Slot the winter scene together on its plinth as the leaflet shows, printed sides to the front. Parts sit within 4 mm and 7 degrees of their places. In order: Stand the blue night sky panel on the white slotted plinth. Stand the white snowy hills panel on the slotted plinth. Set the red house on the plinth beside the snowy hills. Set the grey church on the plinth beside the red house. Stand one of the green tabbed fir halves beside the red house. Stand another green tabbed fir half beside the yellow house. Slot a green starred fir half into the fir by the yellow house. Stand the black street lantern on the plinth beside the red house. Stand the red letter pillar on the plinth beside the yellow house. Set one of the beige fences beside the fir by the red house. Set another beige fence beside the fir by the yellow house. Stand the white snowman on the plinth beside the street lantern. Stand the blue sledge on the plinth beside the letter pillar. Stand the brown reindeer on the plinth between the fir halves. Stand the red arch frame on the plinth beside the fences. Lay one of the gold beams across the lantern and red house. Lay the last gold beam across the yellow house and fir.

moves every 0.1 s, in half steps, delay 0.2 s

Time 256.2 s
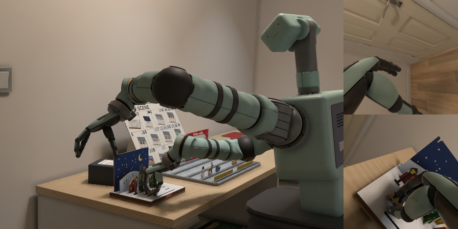C507 R490611650493600504409492541017t513523604i517552606m503552605e574578684 L456564564504593463598503519080t513510603i518411604m503410605e505514515

R509426509e489476511
R518438522e500484518
R529458544e518494534
R545478565500502500500e539504551
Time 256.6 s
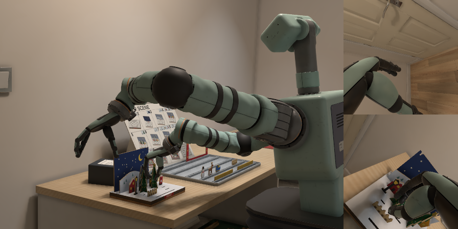C507 R491597652493600504409492540014t512525605i517552606m503552605e572574687 L456564564504593463598503519080t513510603i518411604m503410605e505514515

R553492579
R557498585
R559502587498502498500
R561506587498504498500
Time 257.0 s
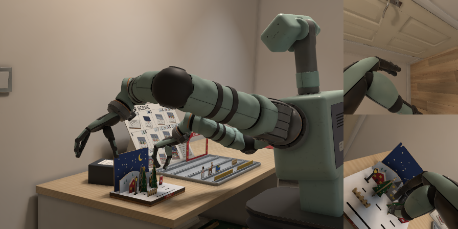C507 R500593666492600504409491541014t512526605i517552606m503552605e583575700 L456564565504593463598503519080t513510603i518411604m503410605e505514515

R560506589500504498500
R558506589
R559506587500504498500
R559506587
